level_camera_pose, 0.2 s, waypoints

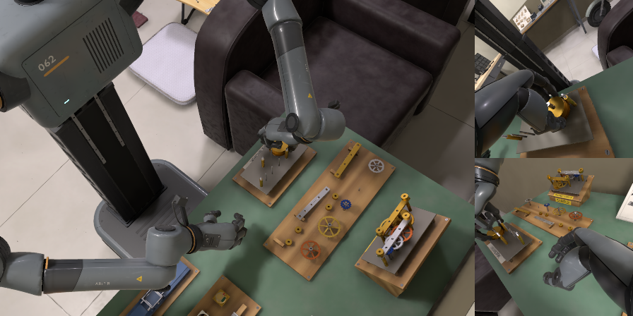R -102 1095 420, 7 74 67, 95 16 -28, 30, tips 17 23 123, 26 70 125, 6 70 125, -15 71 121. L 38 1101 629, -6 100 1, 89 5 -44, 41, tips 17 -17 124, 26 -75 125, 6 -75 125, -13 -42 57. Base. Camera 1158, -6 88 47, 100 7 0
R475774355507574567595516472030t500500500i500500500m500500500r500500500 L510775407494600501589505456041t500500500i500500500m500500500r500500500 B500500500

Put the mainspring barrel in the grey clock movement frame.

R475774355507575566595516472030m500499500 L510776407494600502589506456047t500504500i500496500m500496500r500501500
